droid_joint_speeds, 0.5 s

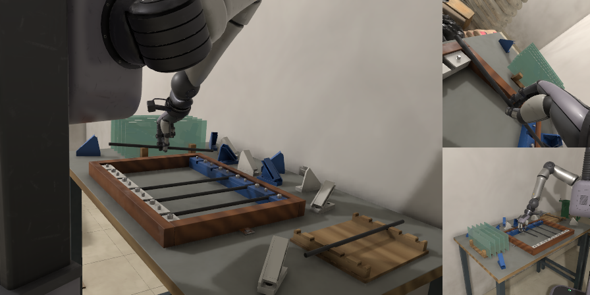R joints 121 1 41 112 -144 -15 97, 399 132 881, 0 0 -100, 49 87 0, 3, tips 13 32 104, 20 46 105, 5 48 105, -9 36 48. Torso joints 782. Base. Camera -356 -530 1113, 82 52 -22, 55 -83 7

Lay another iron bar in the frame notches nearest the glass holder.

[-0.21, 0.01, 0.04, -0.11, 0.10, -0.03, -0.30, 1.00, 0.000, 0.000, 0.000, 0.000, 0.000, 0.000, 0.000, 0.002, 0.001, 0.000, 0.000, 0.000, -0.001, 0.000, 0.000, 0.000]
